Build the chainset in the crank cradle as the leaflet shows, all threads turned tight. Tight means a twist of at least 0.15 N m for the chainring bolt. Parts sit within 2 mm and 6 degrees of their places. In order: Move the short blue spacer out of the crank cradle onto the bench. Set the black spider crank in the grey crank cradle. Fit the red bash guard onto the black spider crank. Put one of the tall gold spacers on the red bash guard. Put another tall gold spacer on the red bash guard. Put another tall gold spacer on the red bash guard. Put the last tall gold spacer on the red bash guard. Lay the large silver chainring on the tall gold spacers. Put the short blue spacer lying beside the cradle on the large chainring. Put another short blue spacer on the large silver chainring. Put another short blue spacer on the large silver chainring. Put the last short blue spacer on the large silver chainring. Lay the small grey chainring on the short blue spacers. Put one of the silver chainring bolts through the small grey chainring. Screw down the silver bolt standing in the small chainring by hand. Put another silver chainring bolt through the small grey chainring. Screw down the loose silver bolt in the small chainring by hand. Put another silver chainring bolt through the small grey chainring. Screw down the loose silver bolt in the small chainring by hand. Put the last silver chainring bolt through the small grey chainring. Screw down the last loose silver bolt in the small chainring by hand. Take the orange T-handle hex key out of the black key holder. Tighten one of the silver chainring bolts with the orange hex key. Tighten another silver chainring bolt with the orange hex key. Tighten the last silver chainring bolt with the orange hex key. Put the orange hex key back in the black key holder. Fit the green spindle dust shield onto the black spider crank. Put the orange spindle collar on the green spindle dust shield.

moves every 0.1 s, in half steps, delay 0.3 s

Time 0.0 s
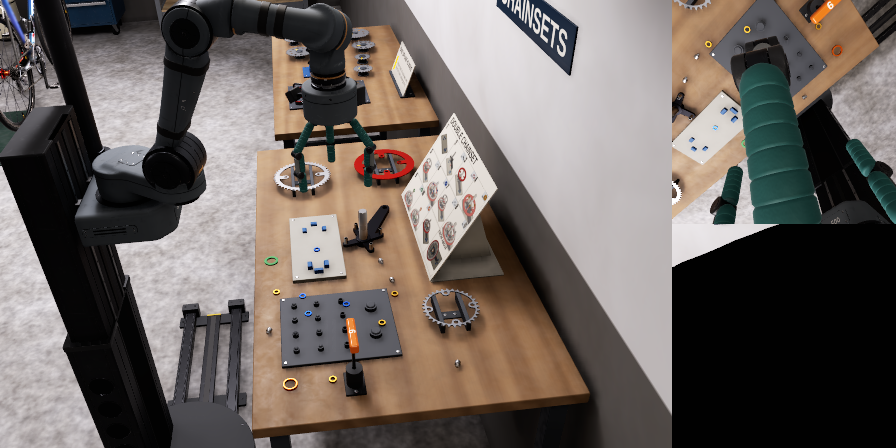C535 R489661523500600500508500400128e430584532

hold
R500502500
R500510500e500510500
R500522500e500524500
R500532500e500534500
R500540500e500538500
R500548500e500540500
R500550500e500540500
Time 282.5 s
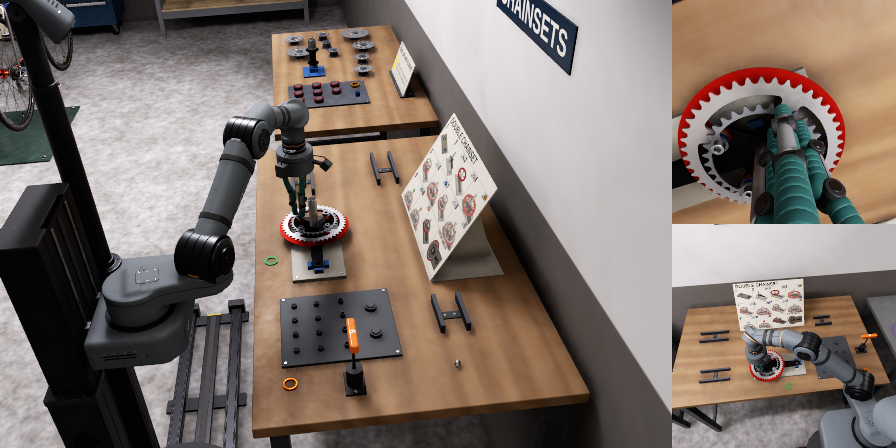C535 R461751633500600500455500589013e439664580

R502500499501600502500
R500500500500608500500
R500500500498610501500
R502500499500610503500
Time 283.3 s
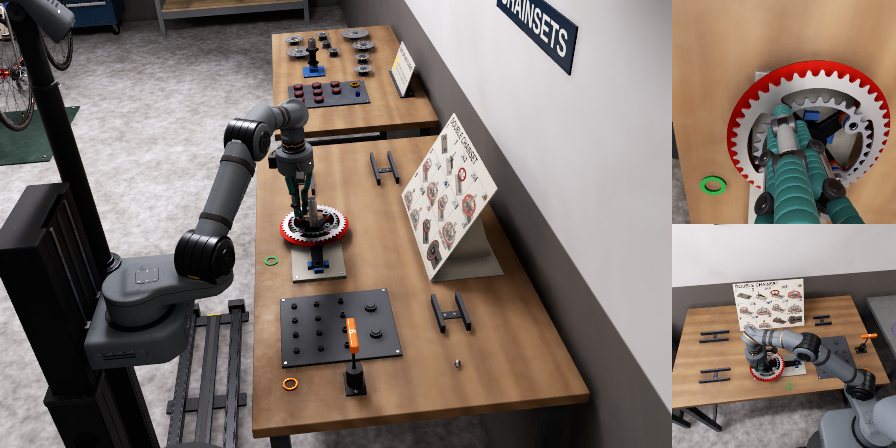C535 R461751633500600500581500559012e439665580

R500500500500612500500
R500500500500610500500
R500500500500610500500
R500500500500610500500e500508494
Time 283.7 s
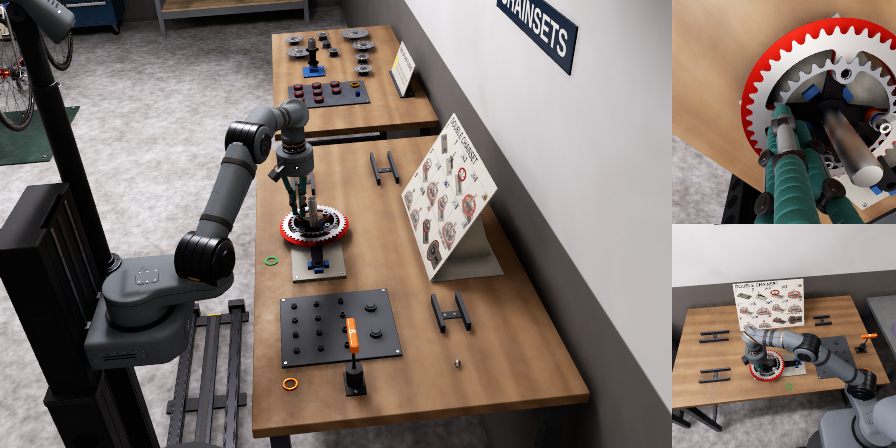C535 R461751633500600500599500489012e439667580

R500500500500610500500
R500500500501610502500
R500500500501610502500
R500500500498610501500e502512499
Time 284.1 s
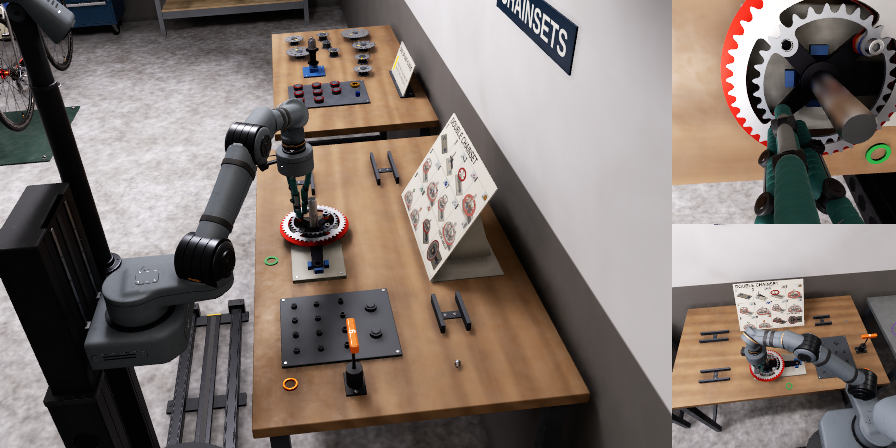C535 R461751633500600500549500413012e440668579

R500500500498610501500
R500500500500610500500
R500500500500612500500
R500500500500610500500
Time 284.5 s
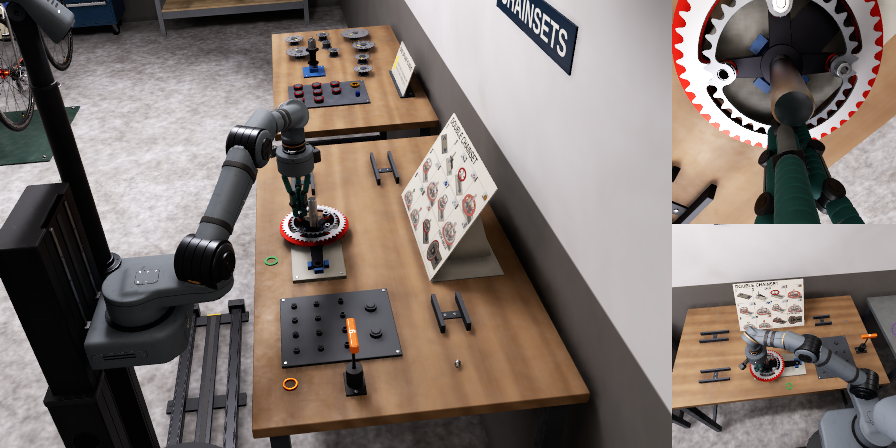C535 R461751633500600500478500402012e440670579

R500500500500610500500e500512497
R500500500498610501500
R500498500498610501500
R500500500500610500500
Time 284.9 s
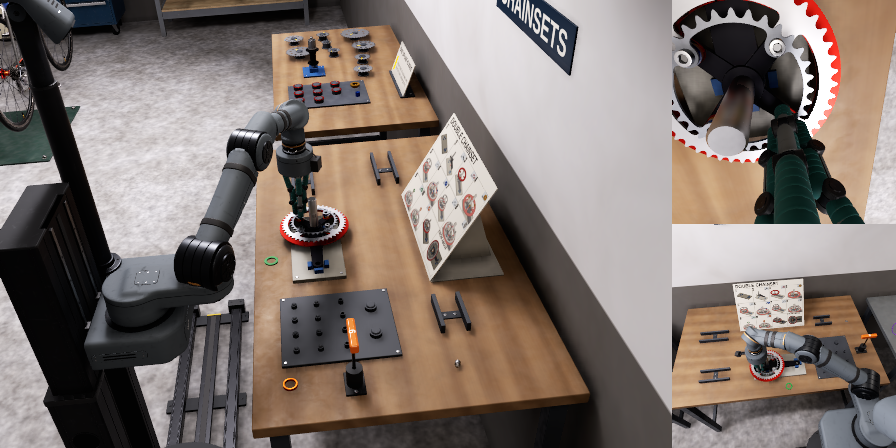C535 R461751633500600500408500461012e440672578

R500500500500604500510e500514497
R500498500500564500507
R500500500500522500500
R500500500
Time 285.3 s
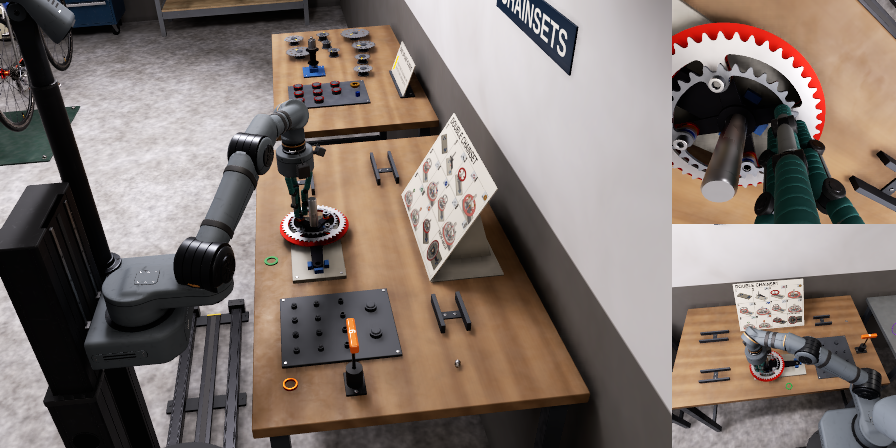C535 R461751633500600500409500541013e440674578

hold
hold
hold
R497484500
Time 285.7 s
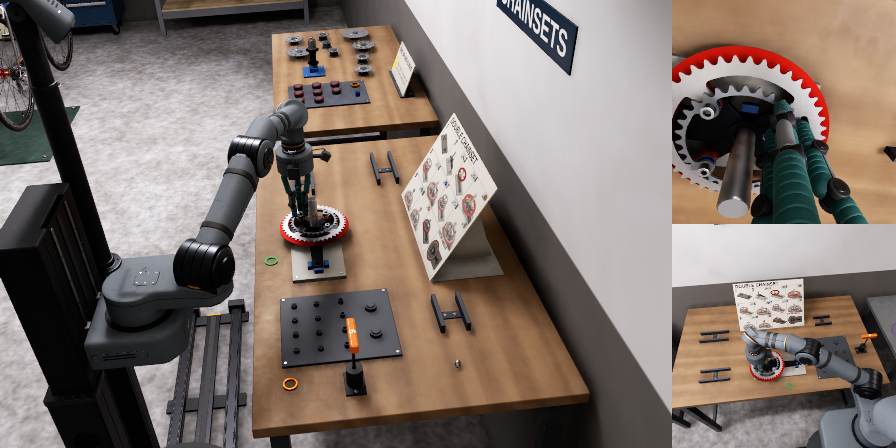C535 R461751633500600500413500550019e440675578

R490470498
R466476497
R439492497
R442500497
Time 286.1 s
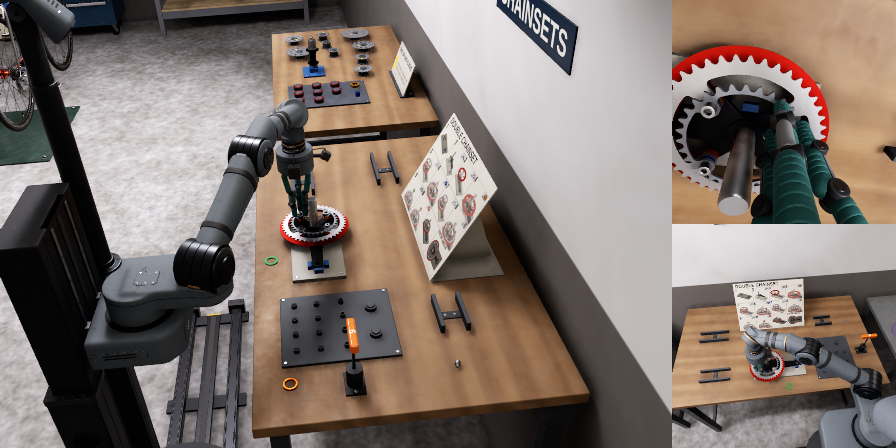C535 R461748633500600500413500549019e440673578

R461502497
R482504497
hold
R500500500
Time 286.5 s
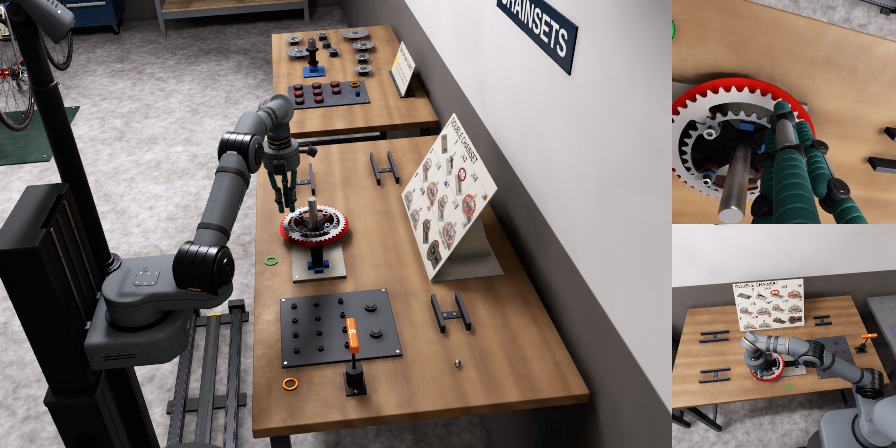C535 R450747633501600501413501549019e434671575

hold
B500499500
B500490500
B500475500
B500461500
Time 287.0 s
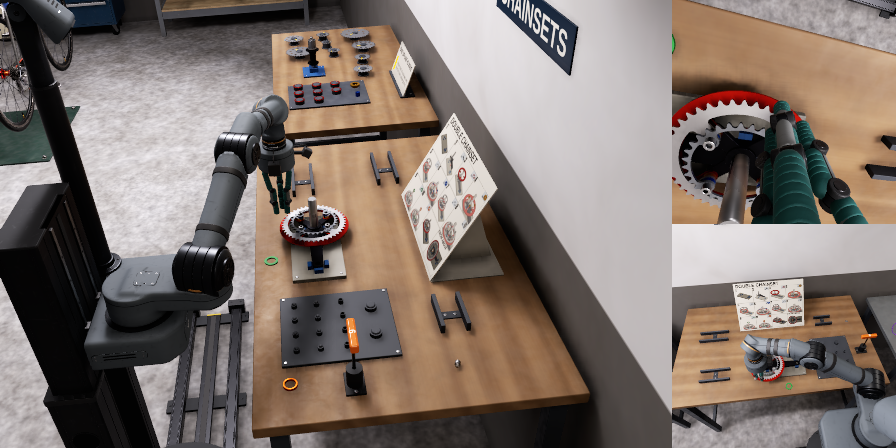C535 R449747633500600500413500549019e433671575

B500456500
B501461500
B501474500
hold
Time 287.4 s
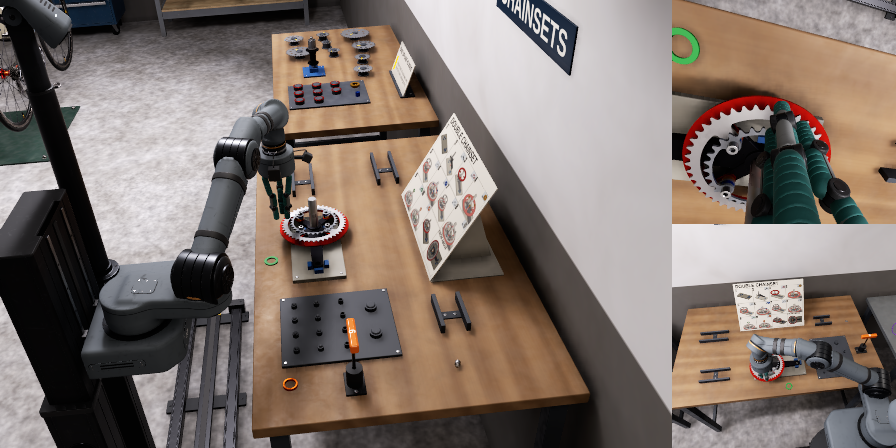C535 R450747618500600500413500549019e434671561

hold
hold
hold
hold
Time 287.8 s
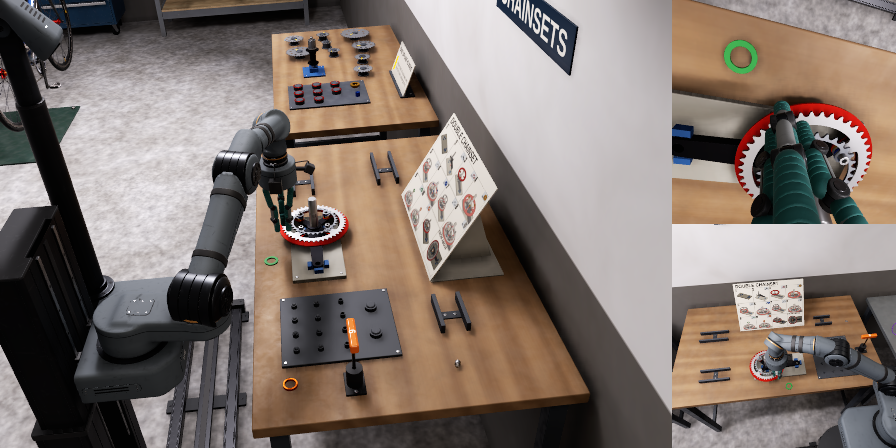C535 R450747611500600501413500549019e435671554

hold
hold
hold
hold
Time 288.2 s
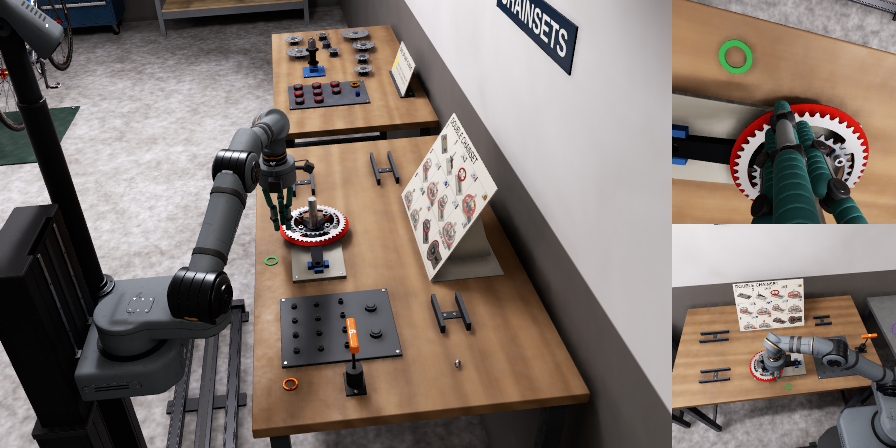C535 R450747611500600500413500549019e435671554

R511500485500494500505
R528502468500486500500
R547502447500476500500
R562504428499468498500
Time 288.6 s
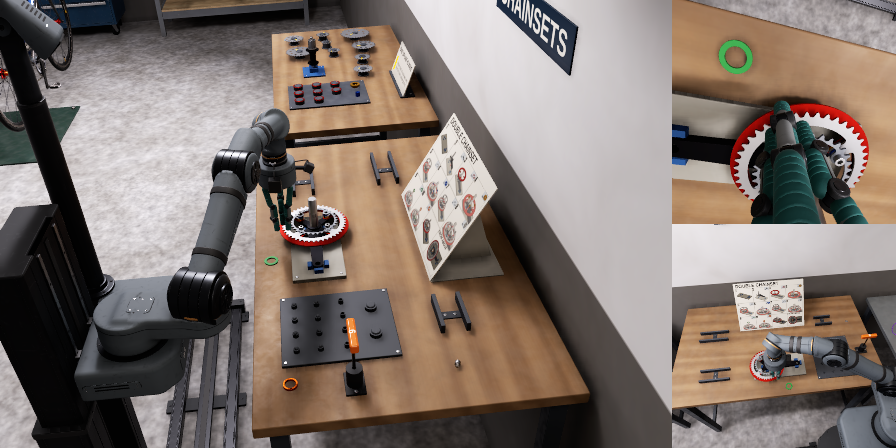C535 R451747610501600500412500548021e435670553

R572504415499464498500
R576504408500462500500
R580504405500460500500
R581504404499458498500
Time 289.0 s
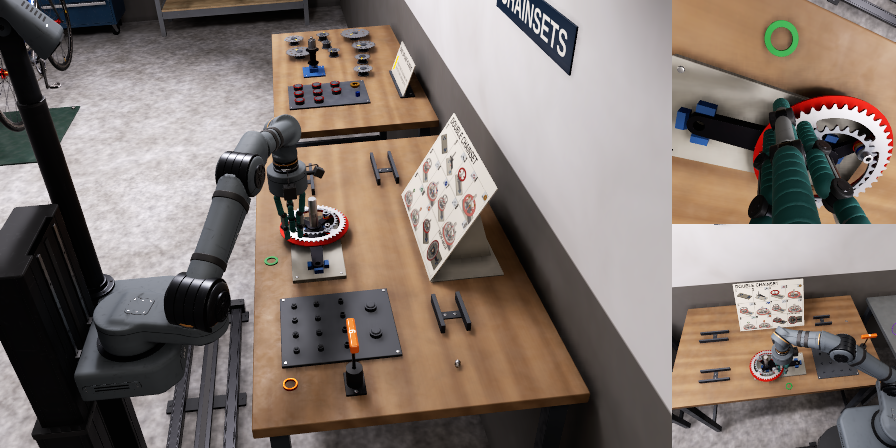C535 R464748596501600500404501527024e441667541

R580506405499458498500
R581506407499460498500
R582506406497460497500
R581504407497458497500
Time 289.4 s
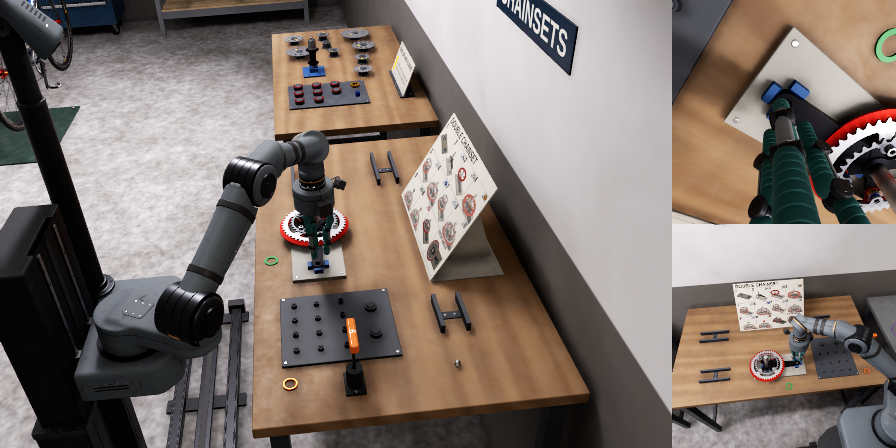C535 R479749577501600500400501500024e448663526

R580504405499458498500e534508444
R580504405499458498500e535512446
R580504405499458498500e538504452
R581506407497460497500e539504456
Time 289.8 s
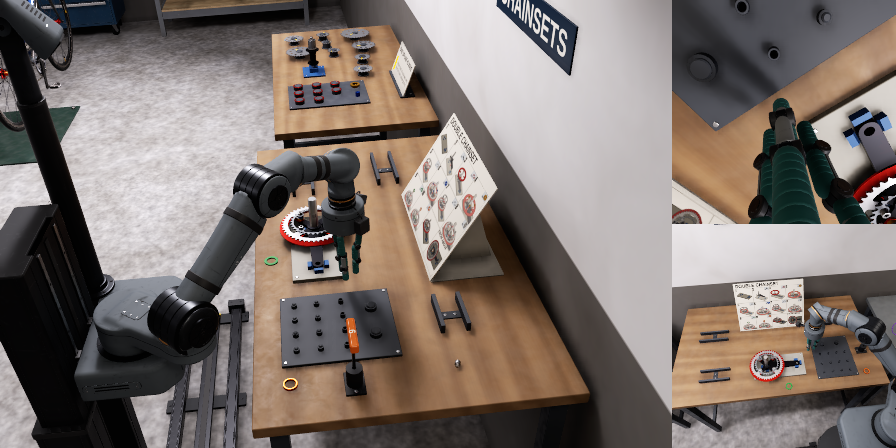C535 R500750554503600500406502465024e456663514

R582506408497460497500e543516458
R581504407497458497500
R581504404497458497500
R581504407497458497500
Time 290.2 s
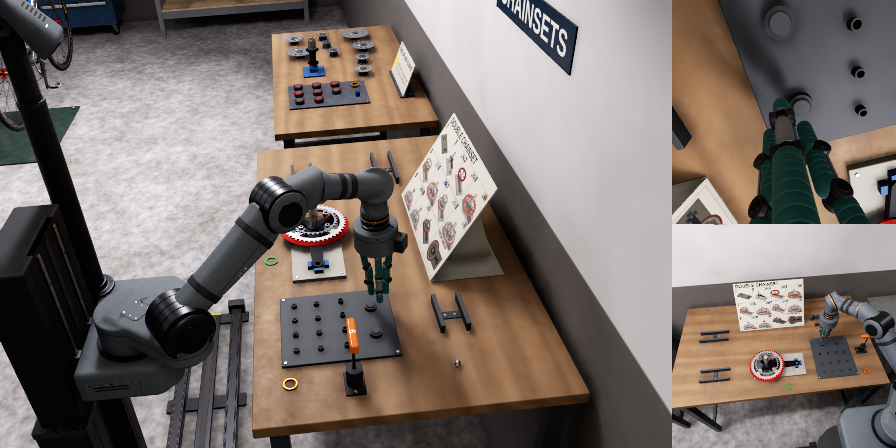C535 R517751533503600500422503438024e465665504

R581506407497458497500
R581506410497458497500
R575504415497462497500
R567504424497468497500
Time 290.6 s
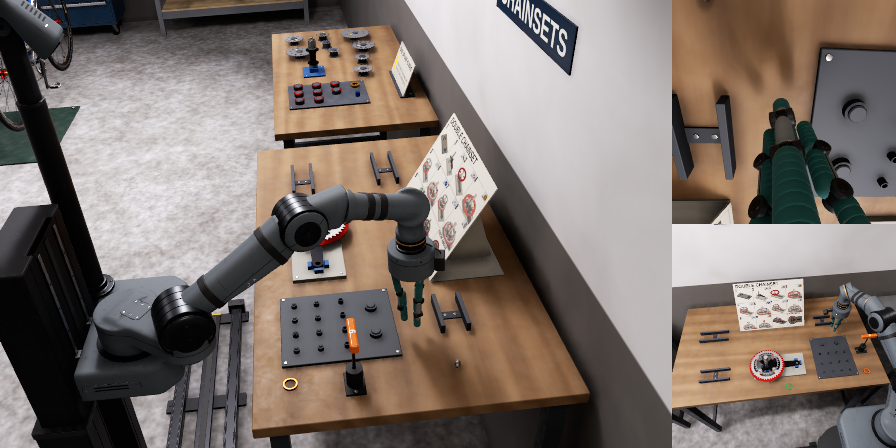C535 R535752512504600500445502416024e476671496

R548508446499476498500
R528510468499486498500
R514506485
R505500493
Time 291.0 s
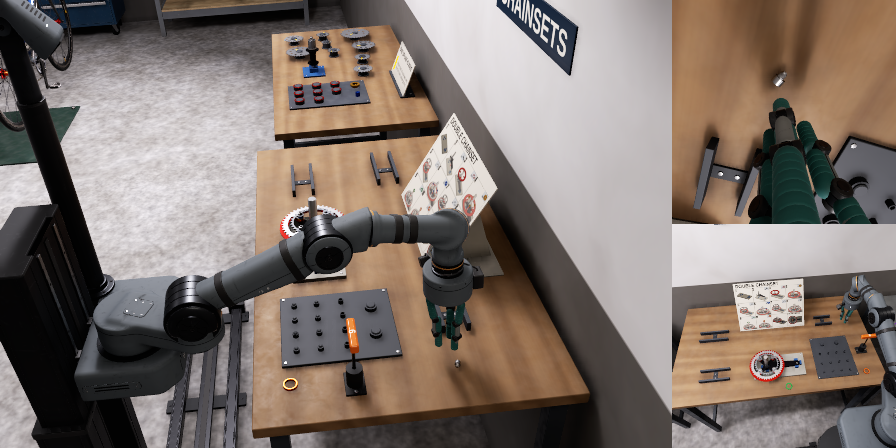C535 R548753497505600500465502406024e486682492

R502498499499500498500
hold
hold
R501512504500498500500
